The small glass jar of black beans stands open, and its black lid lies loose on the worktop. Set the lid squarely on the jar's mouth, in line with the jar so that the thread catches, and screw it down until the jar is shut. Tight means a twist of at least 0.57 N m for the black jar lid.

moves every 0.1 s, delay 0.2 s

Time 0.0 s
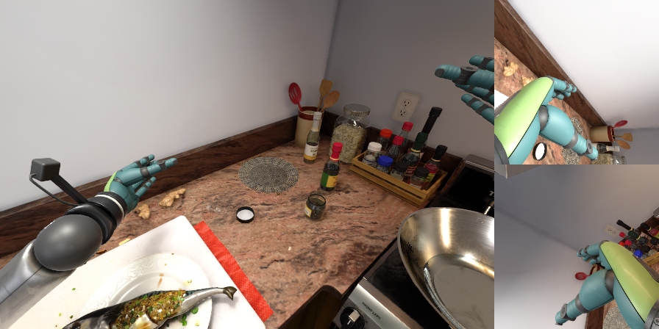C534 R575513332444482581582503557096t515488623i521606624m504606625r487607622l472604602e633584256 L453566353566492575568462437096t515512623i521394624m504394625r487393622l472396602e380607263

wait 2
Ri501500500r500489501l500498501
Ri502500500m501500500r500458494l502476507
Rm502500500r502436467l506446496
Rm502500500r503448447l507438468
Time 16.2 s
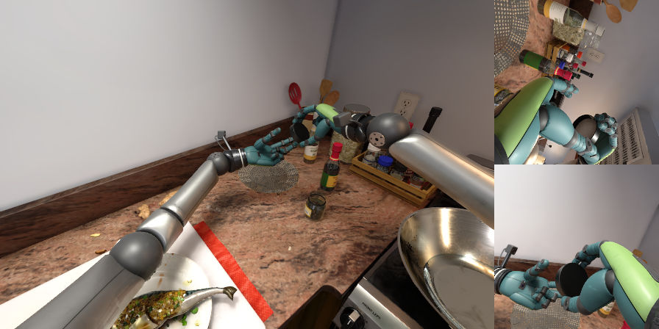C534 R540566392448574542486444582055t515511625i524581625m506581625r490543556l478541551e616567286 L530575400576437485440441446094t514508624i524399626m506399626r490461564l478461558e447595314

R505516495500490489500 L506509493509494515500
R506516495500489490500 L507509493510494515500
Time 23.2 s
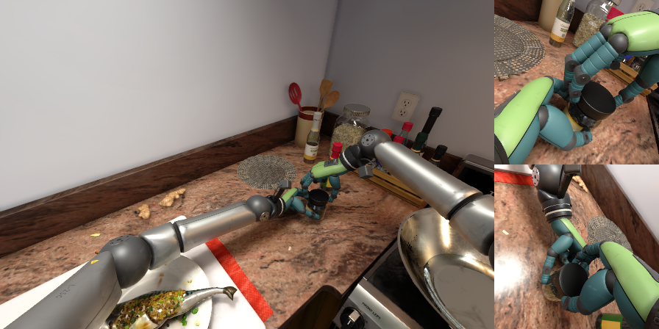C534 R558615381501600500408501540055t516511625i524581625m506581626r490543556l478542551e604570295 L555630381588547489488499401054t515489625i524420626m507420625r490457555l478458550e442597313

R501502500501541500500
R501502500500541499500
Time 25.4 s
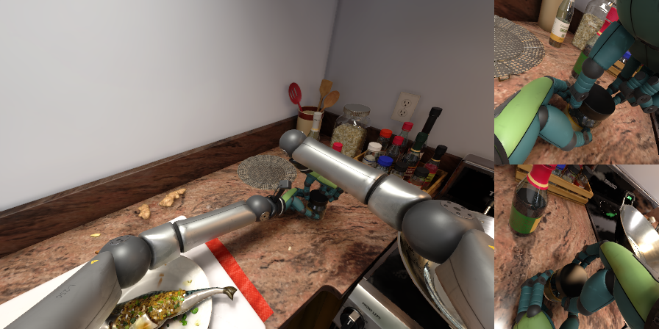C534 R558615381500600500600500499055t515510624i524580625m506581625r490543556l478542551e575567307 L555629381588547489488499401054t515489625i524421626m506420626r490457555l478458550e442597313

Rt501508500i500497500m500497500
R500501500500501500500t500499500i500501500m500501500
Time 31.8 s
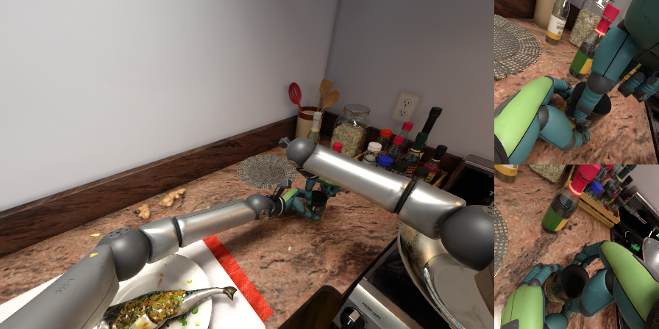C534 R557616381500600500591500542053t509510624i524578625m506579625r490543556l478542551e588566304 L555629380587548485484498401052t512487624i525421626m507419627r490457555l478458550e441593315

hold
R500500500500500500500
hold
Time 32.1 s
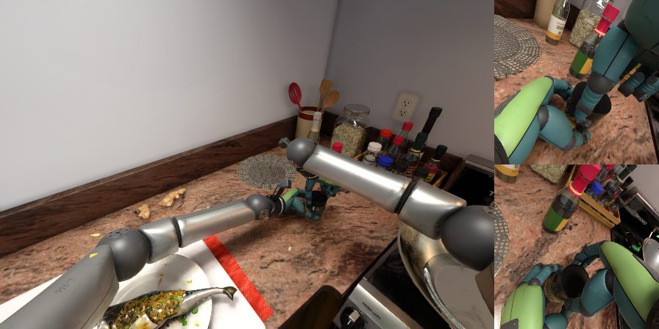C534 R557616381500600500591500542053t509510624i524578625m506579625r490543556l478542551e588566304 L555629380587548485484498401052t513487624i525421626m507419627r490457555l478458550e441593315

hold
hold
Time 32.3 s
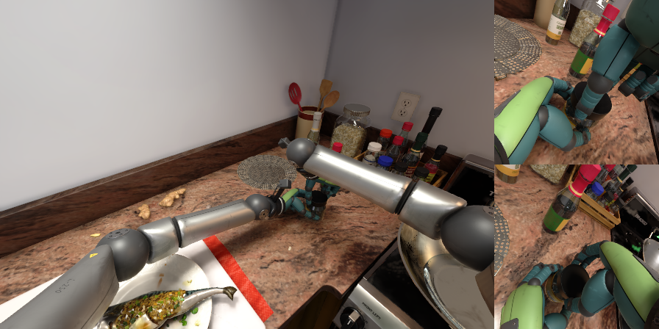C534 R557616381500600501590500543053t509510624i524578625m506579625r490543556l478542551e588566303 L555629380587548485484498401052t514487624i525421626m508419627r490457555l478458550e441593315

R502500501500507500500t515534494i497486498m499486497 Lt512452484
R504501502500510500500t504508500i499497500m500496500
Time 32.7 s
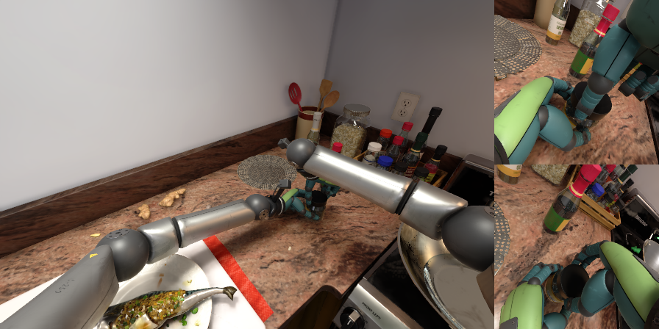C534 R557615381500600501591499542054t509510624i524578625m506580625r490543556l478542551e588566304 L555629380587548485484498401052t514487624i525421626m508420627r490457555l478458550e441593315

Rt504499500i500503500m499502500
R500500500t502499500i500503500m500503500 Lt501451484m498526490
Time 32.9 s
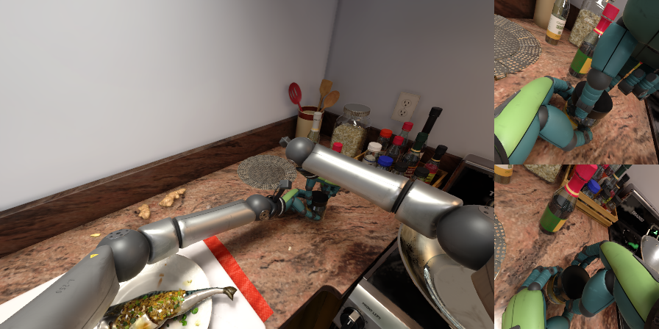C534 R557615381500600501593499537056t506508624i524578625m506580626r490543556l478542551e586566304 L556630379587548485484498401052t519488624i525421626m507421626r490457555l478458550e441594314

R500492500t503494500i500507500m500507500r500499502l500499501 L501499501
R501483499t504492500i500511500m500512500r501497503l501497503 Lt497450484i497527493
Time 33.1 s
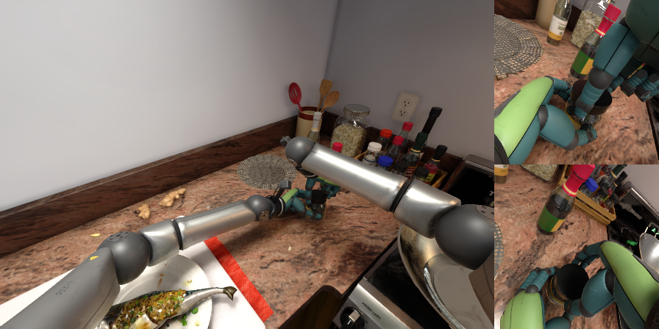C534 R558616381500600501594499535058t509507624i524580625m506581625r490543556l478542551e586566304 L555630380587547487486498401052t525489624i524422626m507423626r490457555l478458550e441595314

R508474495503498500500t504490500i500515500m500516500r500498506l501498505
R516468490508497500500t503489500i499513500m500517499r500499504 Lt495451484m501524491
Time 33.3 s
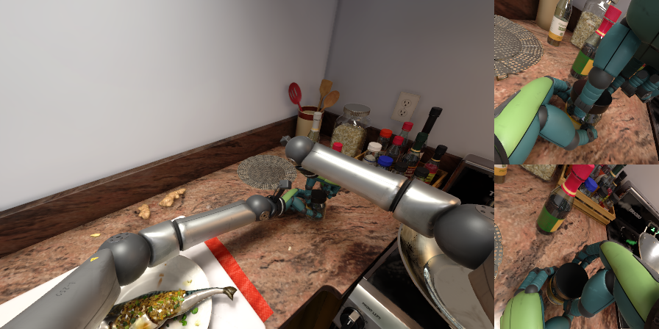C534 R558614381500600501594499535062t510506624i524583625m506583625r490543556l478541551e586566304 L556630380587547487486498401051t525489624i523422626m505424626r490457555l478458550e441595313

R525464486512495501500i500511500m500511500r500500503e545486480 L500500500
R529466483514494500500i500505500m500504500r500500502l500501503e549487474
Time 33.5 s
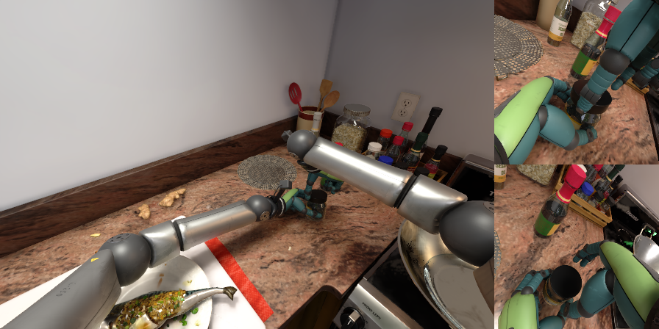C534 R559609380501600502593499536078t513499624i524591626m506593626r490540559l479539554e589564304 L556629380587547487486499401051t525489624i522422626m504424626r490457555l478458550e442596313

R526473485512495500500m500499500r500500502 Lt496450484
R518481489508497500500r500500502l500500502
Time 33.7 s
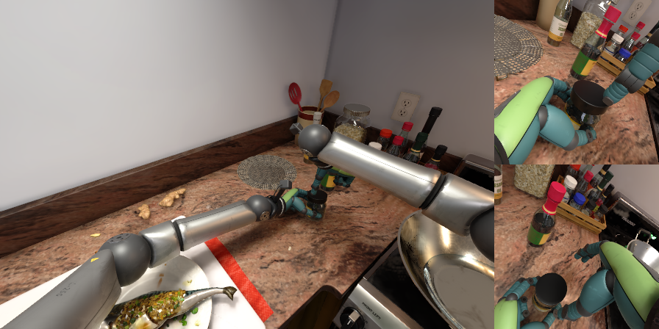C534 R564601378500599512592496539094t514492624i524600626m506603625r490541561l479539556e598561300 L556629380587547487486499401052t522489625i522422626m505423626r490457555l478458550e442596313

R509490494504498500500r500500502l500500501
R503497498r500500502l500500501 Lt499450484i499526494
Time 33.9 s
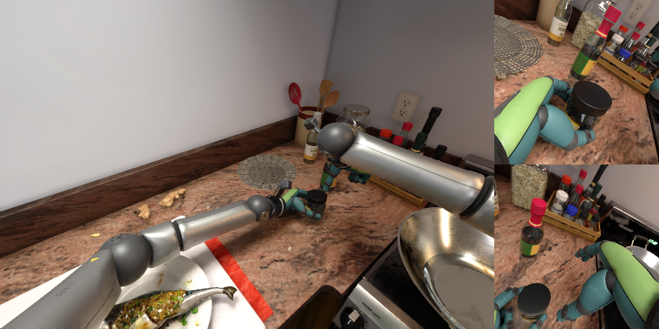C534 R570595375499598521590491542096t514491624i524602626m506603625r490541563l478540558e607559294 L556629380587547487486499401052t521489625i522422626m505423626r490457555l478458550e441596314

R500500500500500500500r500500502l500500501
hold
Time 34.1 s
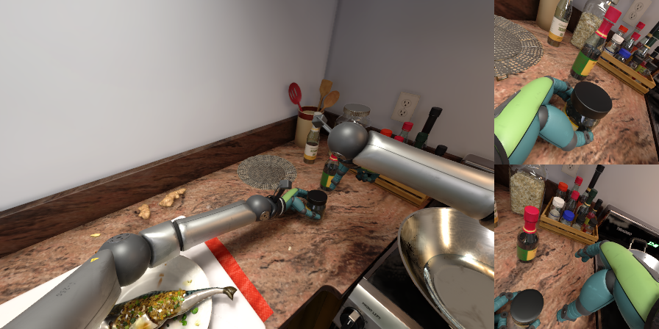C534 R572592373499597525590490543095t514491624i524602626m506602625r490540564l478540558e611558292 L556629380587547487486499401052t517489625i523423626m506422626r490457555l478458550e441596314

Rl501499501 Lt502461491i498519496m500521494
L500500500500499500500t502486499i499506499m500508499
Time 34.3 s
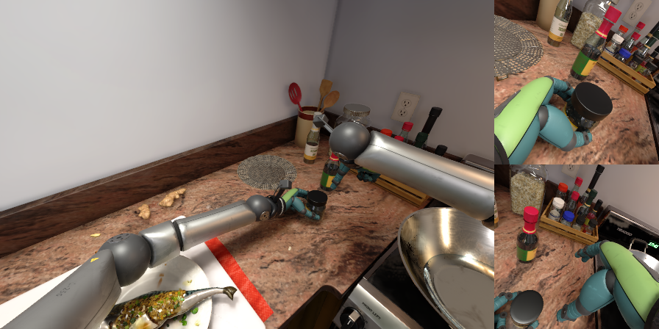C534 R572592373499597525590490543095t514491624i524602626m506602625r490540565l478540559e611558291 L556629380587547487486499401052t514490625i524423626m506422626r490457555l478458550e441596313

L500500500500498500500t502500500i499499500m499500500
Lt502501500i500498500m499499500
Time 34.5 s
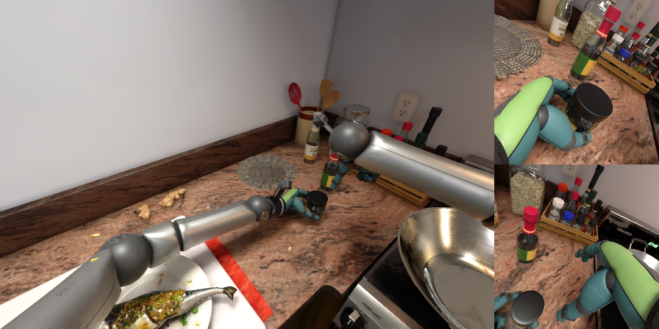C534 R572592373499597525590490543095t514491624i524602626m506602625r490540566l478539559e611558291 L556630380587547487486499401052t513490625i524423626m507421626r490457555l478458550e441596313

Lt501501500i500498500m499498500
Lt501501500i500498500m500498500
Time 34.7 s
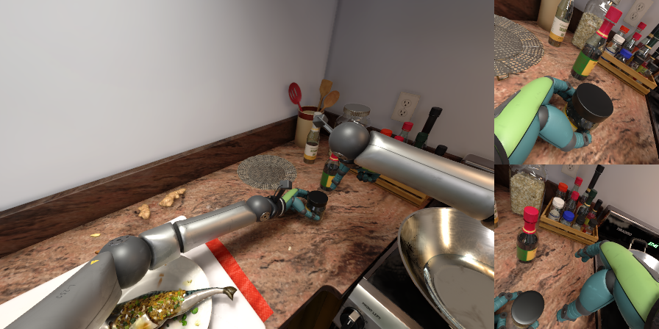C534 R572592373499597525590490543095t514491624i524602626m506602625r490540566l479539560e611558291 L556630380587547489488499401055t514491625i524422626m507421626r490457555l478458550e442597313

L499499500t501504500i500495500m500495500r500501501l500501501
L499495500500499500500t501507499i500490499m500490499r500501502l501503503
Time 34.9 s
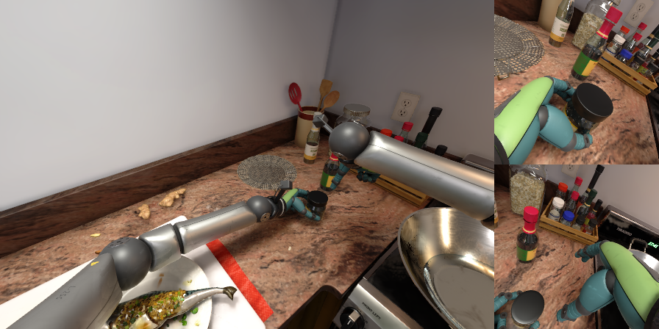C534 R572592373499597525590490543095t514491624i524602626m506602625r490540566l479539560e611558291 L556629380587547489488499401058t514493624i524421626m506420626r490457555l478458550e442597312

L497489500t500509499i500486499m500486499r500501505l500501504
L495481500500498500500t500511500i500486500m500484500r500501504l501502504
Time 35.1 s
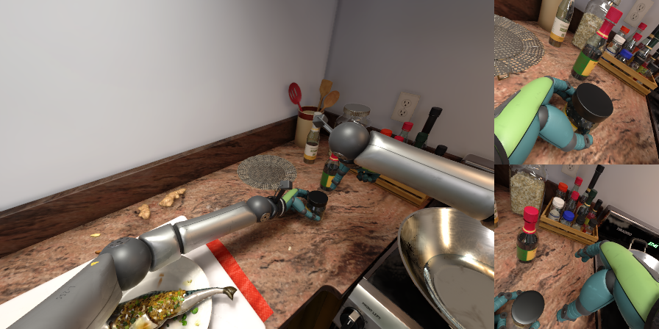C534 R572592373499597525590490543095t514491624i524602626m506602625r490540566l479539560e611558291 L556629380587547489488499401060t515494625i524419626m506418626r490457556l478458551e442597312

L490473500500497501500i500488500m500489500r500501506l501501505
L482469498500496503500i500494500m500495500r500501505l501501504e481496500
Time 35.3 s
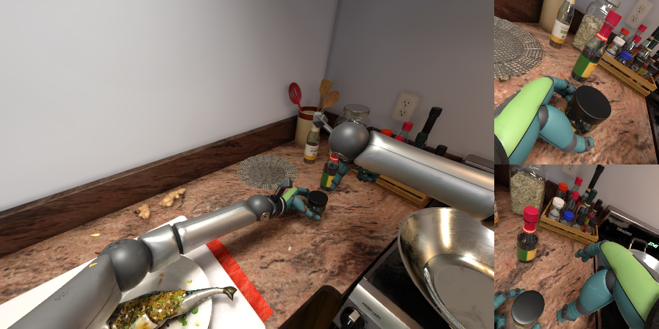C534 R572592373499597525590490543095t514491624i524602626m506602625r490540566l479539560e611558291 L555627380588547490489499401074t515499624i524411625m506410625r490458558l478460553e441598312

L474469497501496505500r500501505l500500504e474491502
L469470495501497506500r500500502l500500502
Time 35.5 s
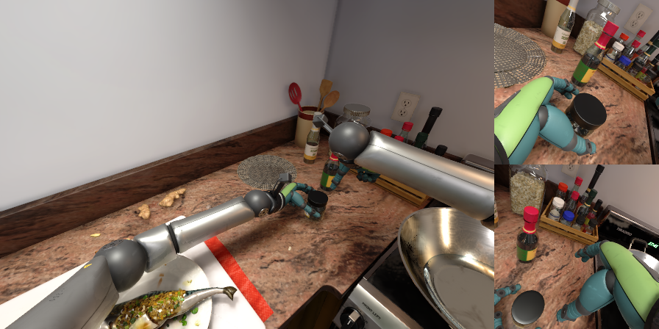C534 R572592373499597525590490543095t514491624i524602626m506602625r490540566l479539560e611558291 L553622380588548492491498400090t515506624i524402625m506400626r490459561l479461556e438598312

L468472495501497507500r500500502
L473477496501498506500
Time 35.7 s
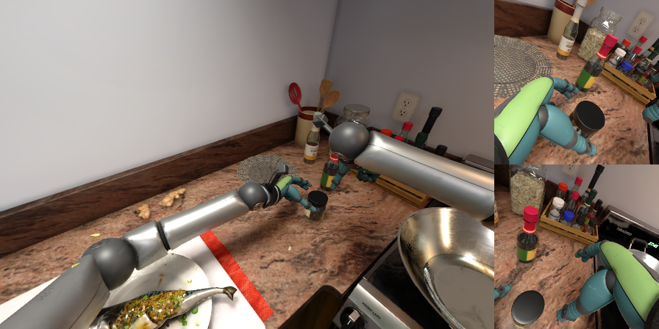C534 R572592373499597525590490543095t514491624i524602626m506602625r490540566l479539560e611558291 L548615380586551495495499400092t515507624i524400625m506400626r490460565l479461558e433597312

L481483497500499505500
L490492498
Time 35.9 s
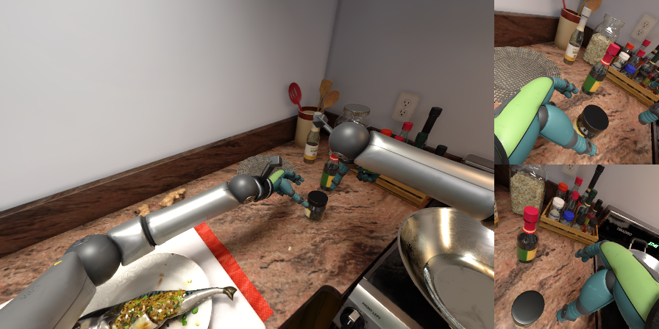C534 R572592373499597525590490543095t514491624i524602626m506602625r490540566l479539560e611558291 L540609379583555497497499400092t515507624i524400625m506400626r490460566l479461559e426594312

hold
L500500500500500500500
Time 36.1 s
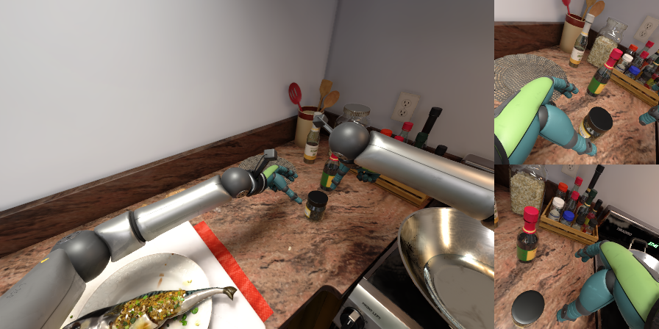C534 R572592373499597525590490543095t514491624i524602626m506602625r490540566l479539560e611558291 L536605378581558498498499400092t515507624i524400625m506400626r490460566l479461559e423591312

hold
hold
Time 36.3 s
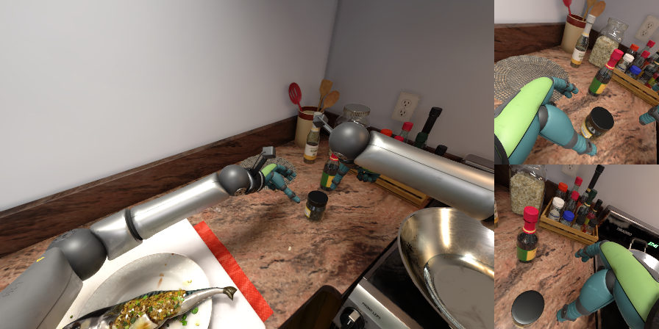C534 R572592373499597525590490543095t514491624i524602626m506602625r490540566l479539560e611558291 L535605378581559498498499400092t515507624i524400625m506400626r490460566l479461559e422591312

hold
hold
